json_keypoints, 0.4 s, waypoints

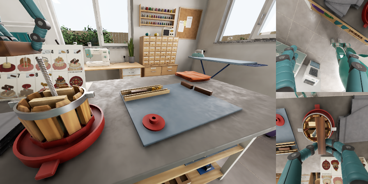R 529 -31 1078, 0 0 -100, 42 91 0, 15, tips 0 -17 145, 12 15 147, -12 15 146. L 276 392 1180, 0 0 -100, 0 -100 0, 126, tips 0 75 145, 12 -74 147, -12 -74 147. Base. Head -42 26. Camera 176 -61 1071, 67 -61 -44, -67 -74 0
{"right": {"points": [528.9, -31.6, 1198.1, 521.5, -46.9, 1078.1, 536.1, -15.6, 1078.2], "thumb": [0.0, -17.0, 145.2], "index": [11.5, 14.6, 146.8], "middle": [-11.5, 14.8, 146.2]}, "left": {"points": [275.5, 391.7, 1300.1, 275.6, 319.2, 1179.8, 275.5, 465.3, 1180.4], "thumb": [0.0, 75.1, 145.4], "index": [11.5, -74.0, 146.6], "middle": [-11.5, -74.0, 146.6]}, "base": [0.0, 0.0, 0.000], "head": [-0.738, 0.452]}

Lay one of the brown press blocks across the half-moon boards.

{"right": {"points": [530.6, -29.2, 1126.2, 526.9, -37.4, 1006.1, 535.5, -19.0, 1006.3], "thumb": [0.0, -1.3, 138.5], "index": [11.5, 0.9, 141.8], "middle": [-11.5, 2.2, 141.4]}, "left": {"points": [275.5, 390.8, 1300.8, 275.6, 317.6, 1180.9, 275.4, 463.7, 1180.7]}, "base": [0.1, -0.1, 0.001], "head": [-0.737, 0.452]}
